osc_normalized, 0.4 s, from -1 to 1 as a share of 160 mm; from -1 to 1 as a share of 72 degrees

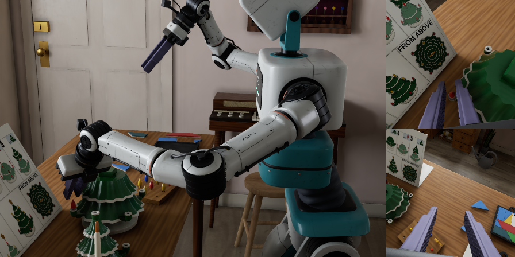R 493 -239 393, 62 16 -77, 25 -97 0, 52. L 641 153 117, 41 -48 -78, -77 -64 0, 19. Base. Camera 244 1419 689, 6 -96 -29, -100 -6 1

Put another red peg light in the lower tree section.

[0.000, 0.000, 0.000, 0.000, 0.000, 0.000, 0.19, -0.039, -0.303, 0.379, 0.018, 0.017, -0.011, 0.66, 0.000, 0.000, 0.000]
